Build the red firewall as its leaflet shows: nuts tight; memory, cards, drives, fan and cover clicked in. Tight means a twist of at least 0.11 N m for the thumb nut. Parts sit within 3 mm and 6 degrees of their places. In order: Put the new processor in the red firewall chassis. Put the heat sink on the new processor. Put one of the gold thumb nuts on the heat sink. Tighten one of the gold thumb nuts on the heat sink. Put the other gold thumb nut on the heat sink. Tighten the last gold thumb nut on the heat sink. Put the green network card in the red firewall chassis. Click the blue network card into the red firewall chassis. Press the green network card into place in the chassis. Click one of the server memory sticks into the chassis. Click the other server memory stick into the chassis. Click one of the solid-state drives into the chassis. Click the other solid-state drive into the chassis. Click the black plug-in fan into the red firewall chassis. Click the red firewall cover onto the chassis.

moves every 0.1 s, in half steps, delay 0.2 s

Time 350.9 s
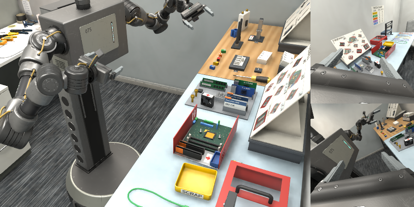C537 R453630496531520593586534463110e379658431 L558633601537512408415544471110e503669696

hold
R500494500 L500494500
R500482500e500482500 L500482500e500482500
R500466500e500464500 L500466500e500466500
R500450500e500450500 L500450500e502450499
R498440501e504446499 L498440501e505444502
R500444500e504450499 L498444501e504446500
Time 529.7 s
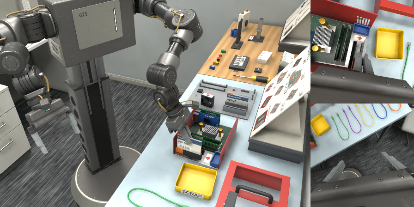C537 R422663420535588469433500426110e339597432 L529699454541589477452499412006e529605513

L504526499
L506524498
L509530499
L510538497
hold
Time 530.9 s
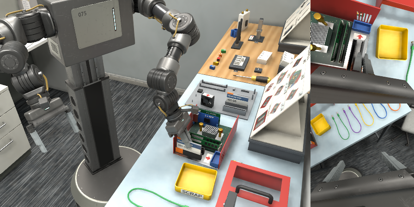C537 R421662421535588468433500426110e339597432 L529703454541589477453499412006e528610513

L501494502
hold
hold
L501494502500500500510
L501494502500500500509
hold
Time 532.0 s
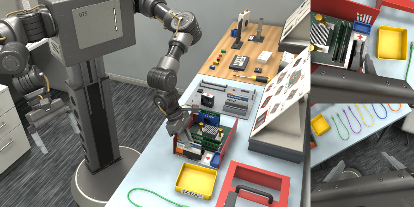C537 R422663420535588469433500426110e339597432 L529702455541589478452500412015e528608513

L518404524e525416517
L537412545e541410532
L555432566503498500500e558422549
L567452580e573448563
L574468585501498502503e576462571
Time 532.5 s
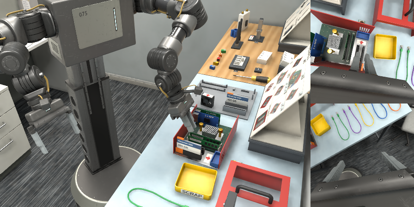C537 R422663420535588469433500426110e339596432 L532683458541588477452499412015e534591517

L575480586
L575488586
L574494585
L575498586502498499500
L576502588
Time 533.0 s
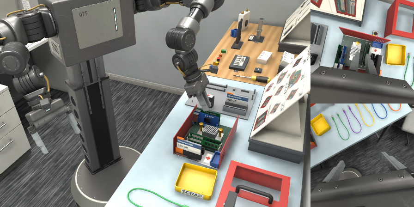C537 R422663420535588469433500426110e339597432 L549675478541589478453499412018e552582534

L576506588e558498597
L576512588500498500500e554502602
L572514586
L572520586
L574522585
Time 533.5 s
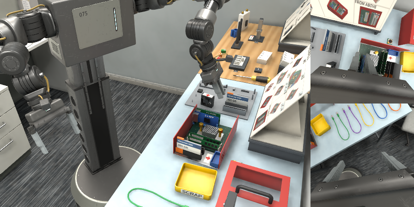C537 R422663420535588469433500426110e339597432 L567676499541589479454500411018e567582557

L572528586501498502500e536542615
L570534583
L570544583
L559548568
L544552550
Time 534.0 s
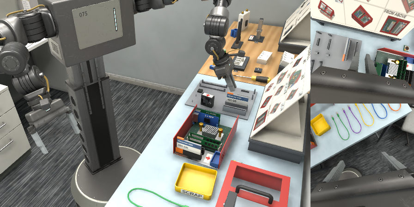C537 R422663420535588469433500426110e339597432 L585682519541589480455500411018e576589583

L524542530
L511524512
hold
hold
hold
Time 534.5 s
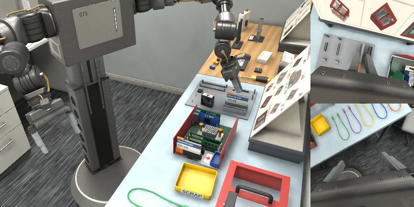C537 R422663420535588469433500426110e339597432 L594692530541589480455500411018e578597596

hold
hold
hold
L499500498
hold
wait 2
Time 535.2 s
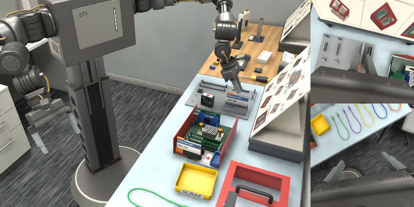C537 R422663420535588469433500426110e339597432 L594692530541589480455500411018e578597595

L498514501
L498530501
L500536500
L502532499
L500528500
L498528501
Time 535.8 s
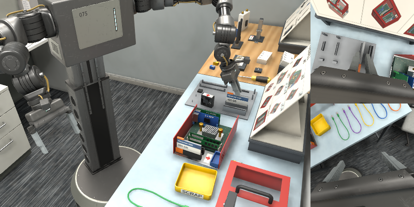C537 R422663420535588469433500426110e339597432 L594696530541589480456500410018e578600594

L498526501
L500522500
L500514500
hold
hold
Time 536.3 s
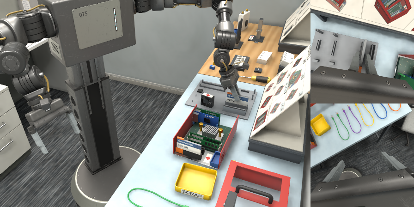C537 R422663420535588469433500426110e339597432 L594703530541589480455500410018e578603593

L500500500500500500482
hold
hold
hold
hold
hold
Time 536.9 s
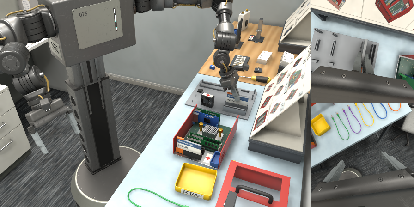C537 R422663420535588469433500426110e339597432 L594704530541589480455500410007e578604593

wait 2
L500482500
L500464500
L499448498
L494444495
L477438475
L456436453
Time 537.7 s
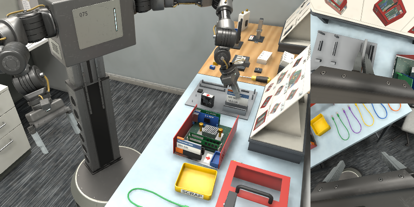C537 R422663420535588469433500426110e339597432 L594698530541589480455500411006e578601594

L440444430
L429458418
L421472411e477476383
L420482410500502500500e468478377
L421488411
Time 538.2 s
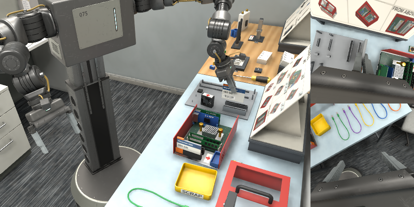C537 R422663420535588469433500426110e339597432 L583685518541589480455500411006e576594582

L421494411500502500500
L420500410
L421504411500502500500e442502389
L418508411e430486390
L421510411e425488396
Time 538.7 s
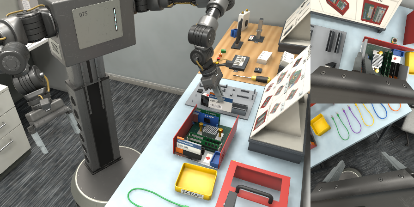C537 R422663420535588469433500426110e339597432 L565682497541589479454500411006e567591554

L421514411e422506403
L422520413500502500500e423518415
L423530415
L427538420
L441544436
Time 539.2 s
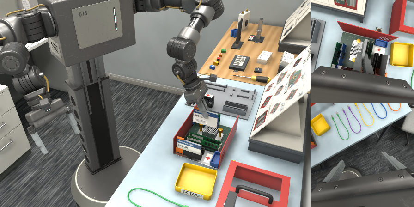C537 R422663420535588469433500426110e339597432 L545685475540589479454500411006e549591529

L458546456
L481532477
hold
L500502500
hold
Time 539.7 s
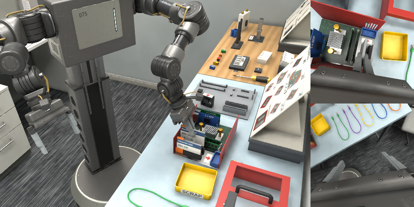C537 R422663420535588469433500426110e339597432 L533695461541589479453501412006e535600517

hold
L498506501
L500512500
L501516502
L501512502
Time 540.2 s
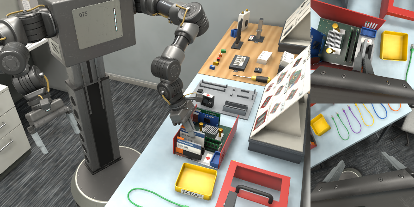C537 R422663420535588469433500426110e339597432 L533696461540589479453500412006e535601517

hold
hold
L500502500500500500500
hold
hold
